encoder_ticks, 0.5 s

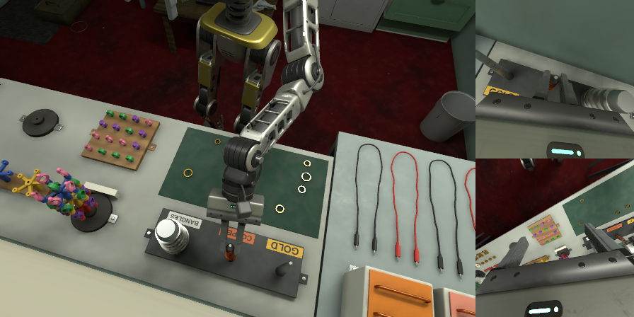R joints 128 4 -96 73 -53 98 -111, 402 35 401, 0 0 -100, 0 100 0, 110. L joints 58 32 -34 54 25 -60 -151, 702 415 145, 66 26 -71, 36 -93 0, 19. Torso joints 465. Base. Camera 799 484 759, -42 -24 -88, -51 86 1
3503,2097,952,2879,1447,3163,788,110,2710,2409,1662,2662,2333,1366,333,19,465,0,0,2048

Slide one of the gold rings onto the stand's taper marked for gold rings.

3504,2097,952,2880,1447,3163,788,110,2669,2439,1668,2748,2333,1335,363,26,465,0,0,2048
